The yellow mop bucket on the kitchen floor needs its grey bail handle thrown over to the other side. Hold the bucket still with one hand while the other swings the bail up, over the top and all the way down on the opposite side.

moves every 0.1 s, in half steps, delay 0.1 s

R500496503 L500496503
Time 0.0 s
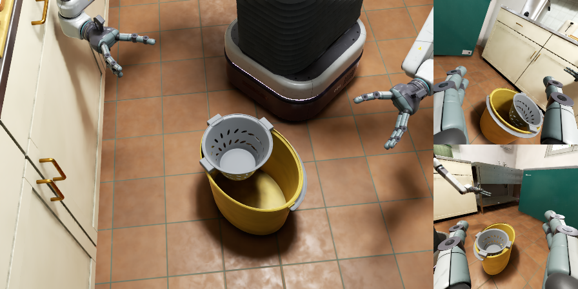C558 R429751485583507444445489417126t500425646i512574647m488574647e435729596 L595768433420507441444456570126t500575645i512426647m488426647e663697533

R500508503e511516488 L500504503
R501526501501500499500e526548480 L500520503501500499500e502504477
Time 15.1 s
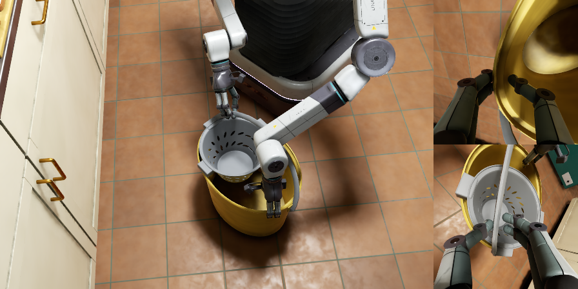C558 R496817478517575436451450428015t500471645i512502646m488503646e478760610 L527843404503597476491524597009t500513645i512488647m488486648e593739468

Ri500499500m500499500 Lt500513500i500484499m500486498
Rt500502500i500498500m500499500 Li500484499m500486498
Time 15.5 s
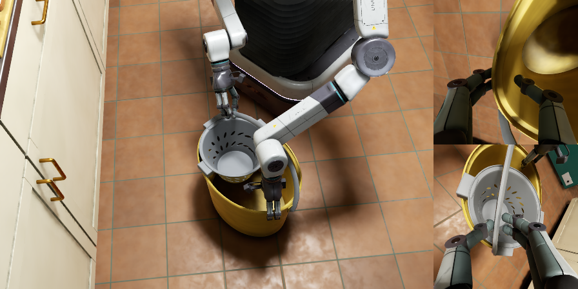C558 R496817478517575436451450428012t500472646i512501646m488501646e478760610 L526842404503597476491524597036t500526645i512472646m488472646e593739468

Rt500502500i500499500 Li500503501
Rt500502499
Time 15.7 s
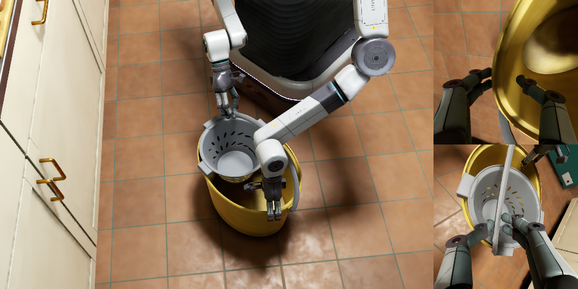C558 R496817478517575436451450428011t500473646i512500646m488501646e478760610 L526842404503597476491524597038t500527645i512471646m488472646e593739468

Rt500503499i500498499m500499499 L501494501
Rm500499499 L500488500
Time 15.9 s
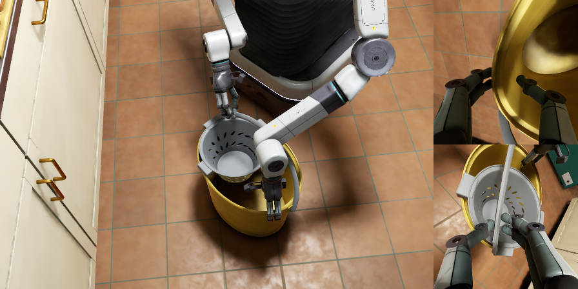C558 R496817478517575436451450428010t500473646i512500646m488500646e478760610 L526842404503597476491524597036t500527645i512473647m488473647e593739468

L501482499
Ri500498500 L501476496
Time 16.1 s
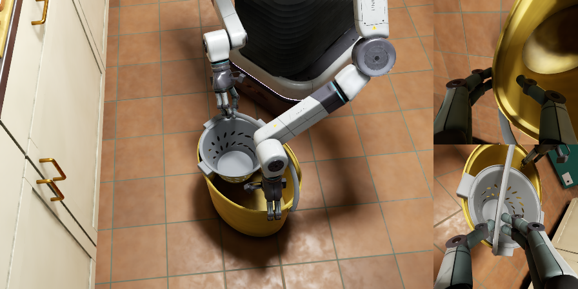C558 R496817478517575436451450428009t500473645i512500646m488499646e478760610 L526841404503597476491524597036t500527645i512474647m488474647e594739468

L503470494e506488487
L507456493497506500500
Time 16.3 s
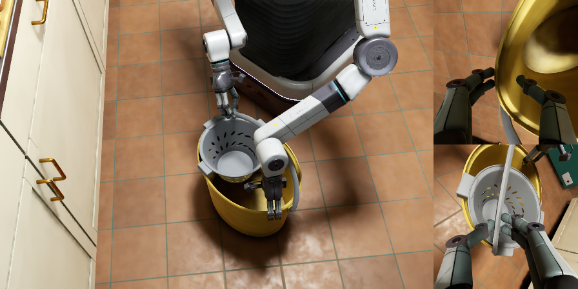C558 R496817478517575436451450428009t500473645i512500646m488499645e478761610 L527839403503597476491524597036t500527645i512474647m488474647e595737467

L514442491494516497500
L527426494493524496500
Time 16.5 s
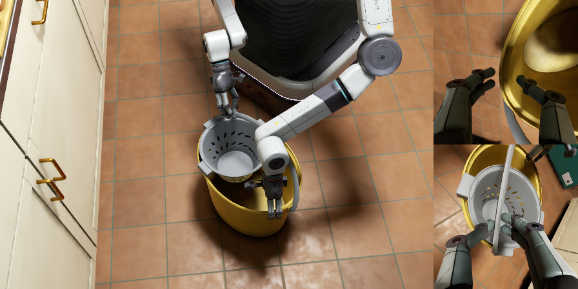C558 R496817478517575436451450428009t500473645i512500647m488499645e478761610 L528834402502597475494526597036t500527645i512474647m488474647e600734465

L543414500490530496500
L558414507490534496500
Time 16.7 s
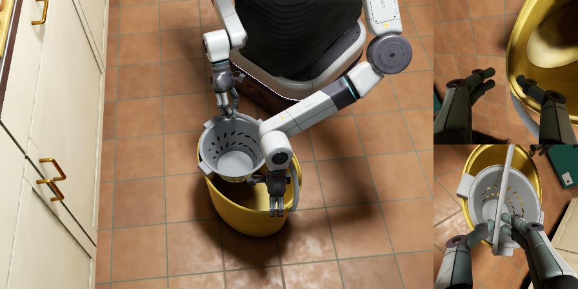C558 R496817478517575436451450428009t500473645i512500647m488499645e478761610 L530829401501596472502528596036t500527645i512474647m488474647e604732464

L570418514490534496500
L575428524490534496500e589406491
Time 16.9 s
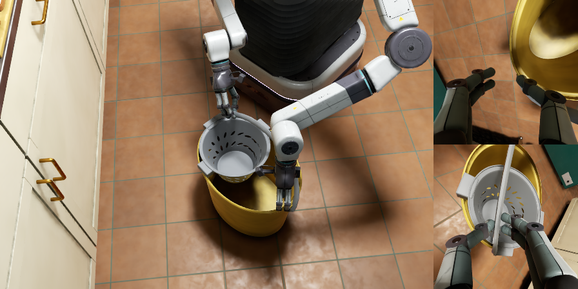C558 R496817478517575436451450428009t500473645i512500647m488499645e478761610 L538817402498595468517532593036t500527645i512474647m488474647e620720463

L578436532491534495500
L578450548491534495500
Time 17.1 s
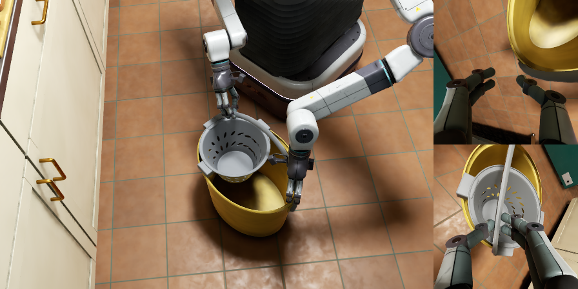C558 R496817478517575436451450428009t500473645i512500647m488499645e478761610 L546810405495593464529536589036t500527645i512474647m488474647e629708462

L569466567490534496500
L550490585490534496500
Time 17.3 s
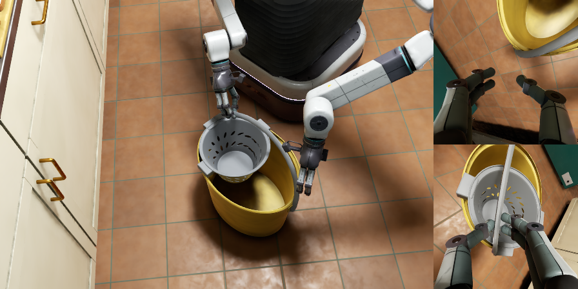C558 R496817478517575436451450428009t500473645i512500647m488499645e478761610 L554805411492592462541538583036t500527645i512474647m488474647e636696462

L527514593490534496500
L508536599490534496500
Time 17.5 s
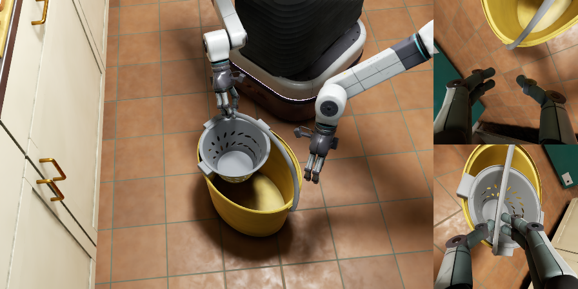C558 R496817478517575436451450428009t500473645i512500647m488499645e478761610 L558804417489591460549540577036t500527645i512474647m488474647e637692463

L494548591490534496500
L485556586490534496500
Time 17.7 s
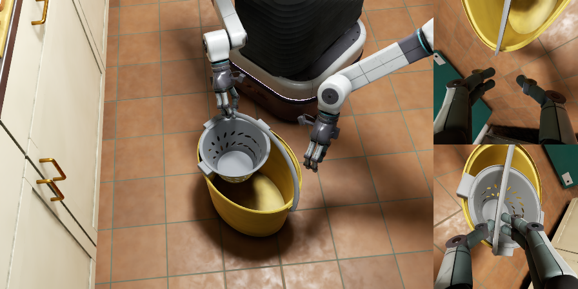C558 R496817478517575436451450428009t500473645i512500647m488499645e478761610 L559808428485589458559542569036t500527645i512474647m488474647e638692464

L481564585490534496500
L476570572490534496500
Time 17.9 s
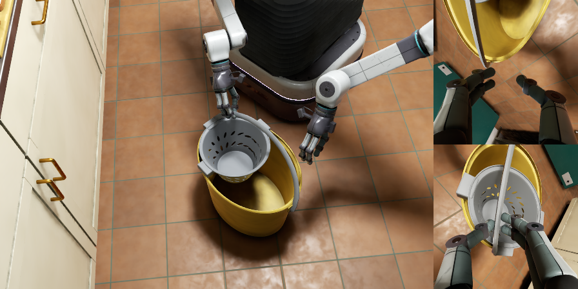C558 R496817478517575436451450428009t500473645i512500647m488499645e478761610 L557816439480588457570544556036t500527645i512474647m488474647e639702468

L471578560490534496500e482584529
L472570537490530496500
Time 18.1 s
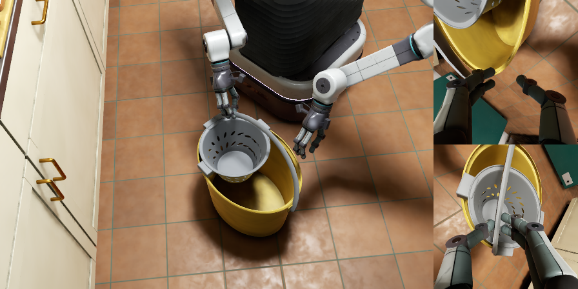C558 R496817478517575436451450428009t500473645i512500647m488499645e478761610 L554825447476587456577545545036t500527645i512474647m488474647e637711471

L478554515491526498500
L486530504496518499500
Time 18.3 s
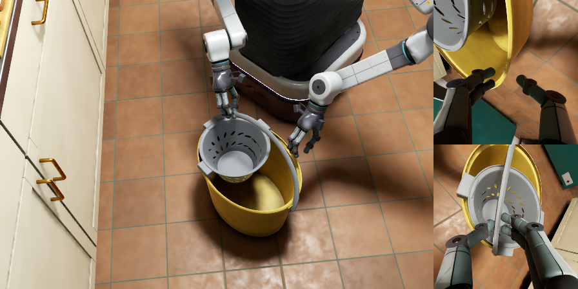C558 R496817478517575436451450428009t500473645i512500647m488499645e478761610 L552831450473586456581545537036t500527645i512474647m488474647e636715472

L494508500
hold
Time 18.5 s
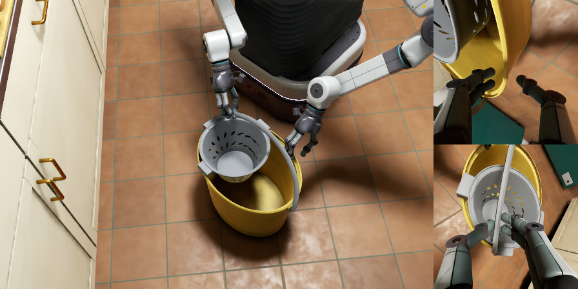C558 R496817478517575436451450428009t500473645i512500647m488499645e478761610 L550835450470585456584545530036t500527645i512474647m488474647e634718474

hold
hold
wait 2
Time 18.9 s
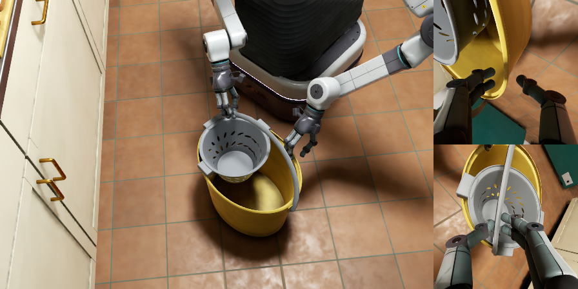C558 R496817478517575436451450428009t500473645i512500647m488499645e478761610 L550835450470585457584545530036t500527645i512474647m488474647e634718474

L501496499
hold
hold
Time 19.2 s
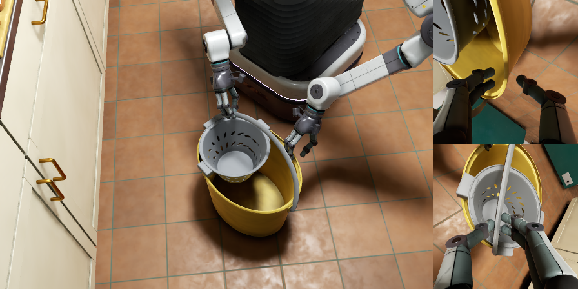C558 R496817478517575436451450428009t500473645i512500647m488499645e478761610 L550835450470585457584545530036t500527645i512474647m488474647e634718474

hold
L496508499t500496500i500504500m500504500
L491520498t500495500i500505500m500505500
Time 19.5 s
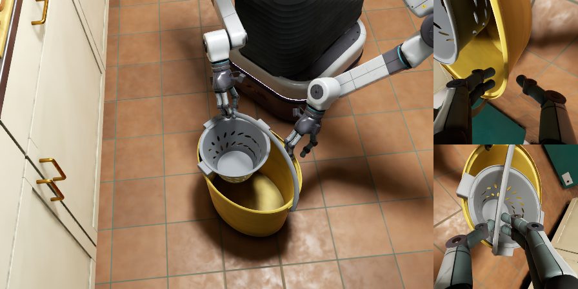C558 R496817478517575436451450428009t500473645i512500647m488499645e478761610 L550835450470585457584545530036t500527645i512474647m488474647e634719474

L491522498i500505500m500505500
L491516498t500495500i500505500m500505500
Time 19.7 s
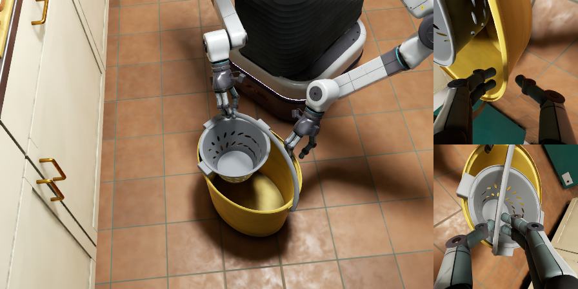C558 R496817478517575436451450428009t500473645i512500647m488499645e478761610 L549838449470585457584545530029t500523645i512478647m488477647e633722475

L496512499t500495500i500505500m500505500
L499508499t500495500i500506500m500505500
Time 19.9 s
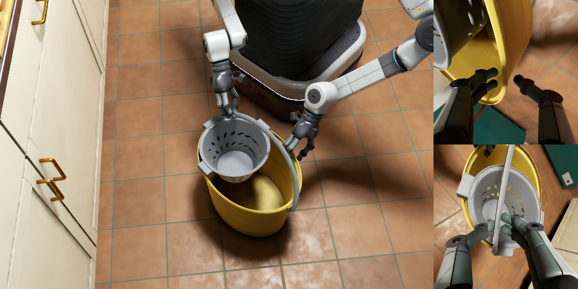C558 R496817478517575436451450428009t500473645i512500647m488499645e478761610 L548840449470585457584545530024t500521645i512480647m488480647e632723476

L499502501t500495500i500506500m500505500
Lt500495500i500506500m500505500
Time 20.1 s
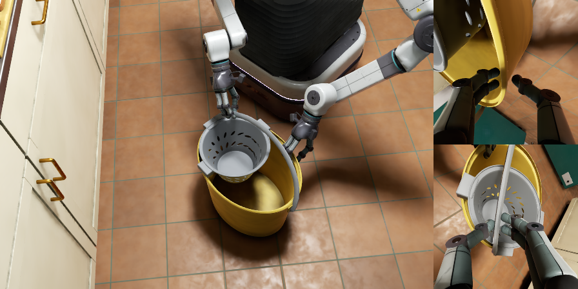C558 R496817478517575436451450428009t500473645i512500647m488499645e478761610 L548842449470585457584545530017t500518645i512484647m488483647e632724476

Lt500495500i500506500m500505500
Lt500495500i500506500m500505500
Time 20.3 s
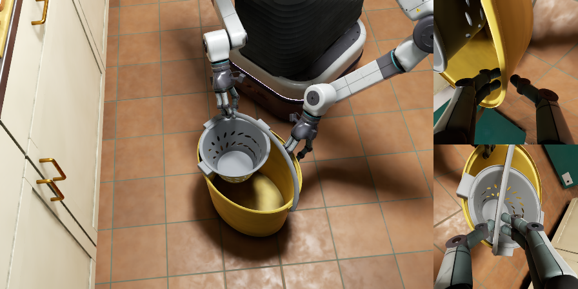C558 R496817478517575436451450428009t500473645i512500647m488499645e478761610 L548842449470585457584545530013t500515645i512486647m488485647e632724476

Lt500495500i500506500m500506500
Lt500495500i500501499m500501499
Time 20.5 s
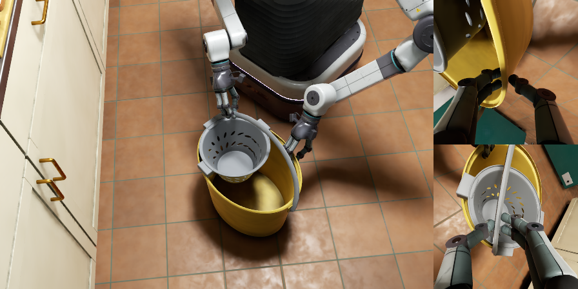C558 R496817478517575436451450428009t500473645i512500647m488499645e478761610 L548841449470585457584545530007t500512645i512488647m488487647e632724476

R499496501 Lt500495500i500500499m500500499
R496494499503500497500 Lt500498500i500503499m500502499
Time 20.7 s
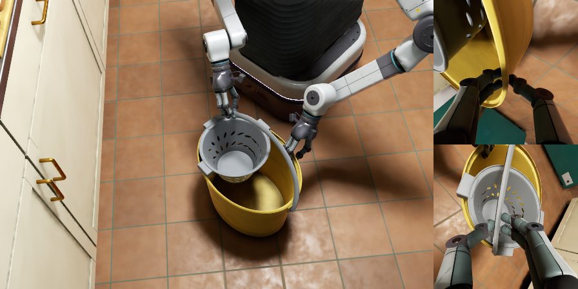C558 R496817478517575436451450428009t500473645i512500647m488499645e478761610 L547841449470585457584545530003t500509645i512490648m488489647e632724476

R491492495504502493500 Lt500498499i500506499m500506499
R485488490505508488500e488496481 Lt500498498i500508498m500507498
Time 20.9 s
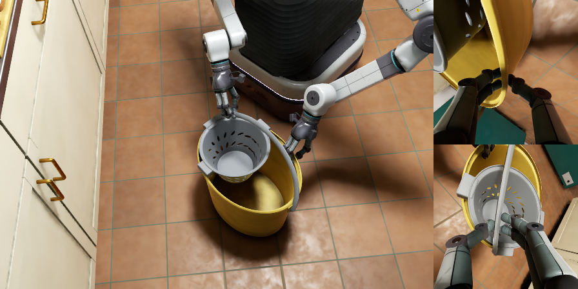C558 R495817478518576437450452428009t500473645i512500647m488499645e477761609 L548842449470585457584545530002t500507645i512489647m488488647e632724476

R479488487508514485500 Lm500506498
R475486483510518482500t500502500i500498499 Li500506498
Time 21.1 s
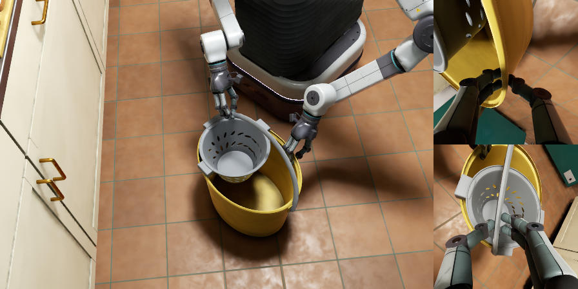C558 R494816477519576438447455428009t500473645i512500647m488499645e476760608 L547841449470585457584545530001t500507645i512490648m488489647e632724476

R475488483512522481500 Li500505498
R472490480512522481500
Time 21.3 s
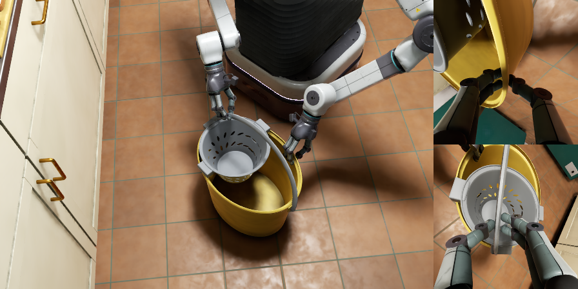C558 R491815475520577440437463431008t500474645i512500647m488499645e477760605 L547841449470585457584545530001t500508645i512490647m488489647e632724476

R472492480512522481500
R470494479512522481500
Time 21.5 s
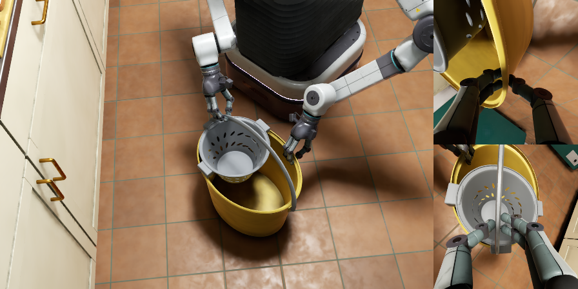C558 R488814472521578441429471436008t500474646i512499647m488499645e478760602 L547841449470585457584545530001t500508645i512490647m488489647e632724476

R472496480512524481500
R472498483512524481500
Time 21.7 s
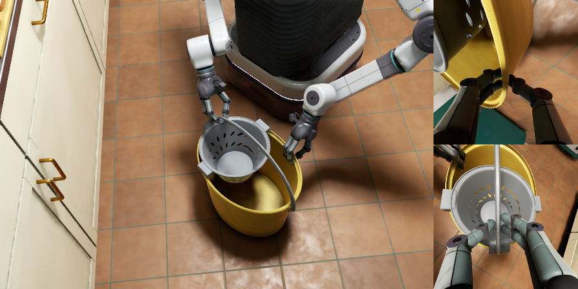C558 R485814470522579443422479441008t500474645i512499647m488499645e478759598 L547841449470585457584545530001t500508645i512490647m488489647e632724476

R472500483510522482500
R475502483509518484500i500498499
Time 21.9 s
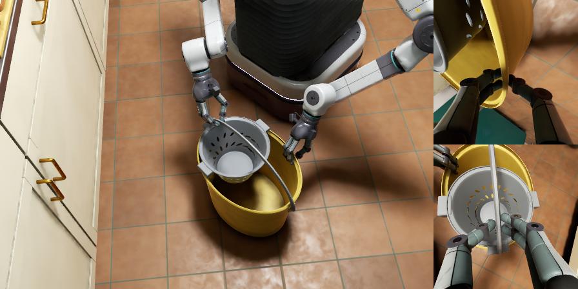C558 R482814468523580445416487447008t500474646i512499646m488499646e479759595 L547841449470585457584545530001t500508645i512490647m488489647e632724476

R481502488506516487500m500499500
R488500495504510493500
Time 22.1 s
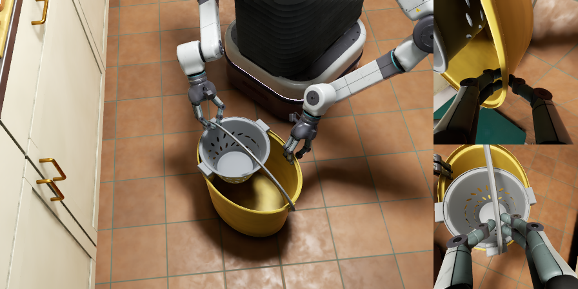C558 R480815467524580445413492451008t500474645i512499646m488499646e479758593 L547841449470585457584545530001t500508645i512490647m488489647e632724476

hold
Rm500498499
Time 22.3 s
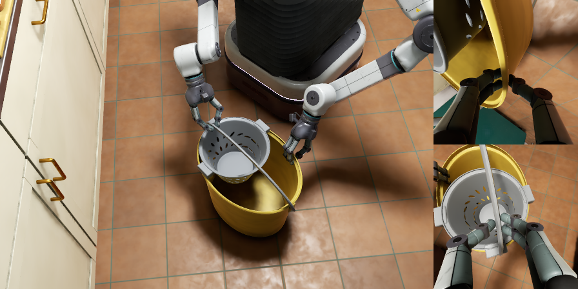C558 R479815466524581446411496455008t500474646i512499646m488500646e480758592 L547841449470585457584545530001t500508645i512490647m488489647e632724476

hold
Ri500499499 Li500506498
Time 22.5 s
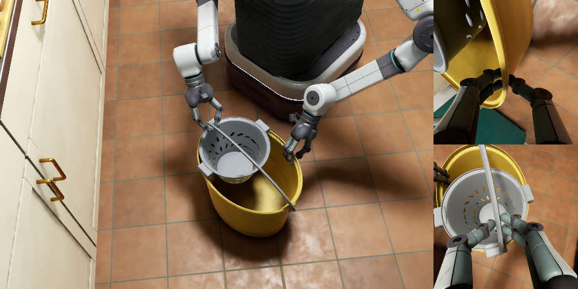C558 R479815466524581446411496455008t500474646i512499646m488499646e480758592 L547841449470585457584545530001t500508645i512490647m488489647e632724476

R497498500501500499500t500501500i500499500m500499500
R493500496501500496500t500499500i500501500m500501500
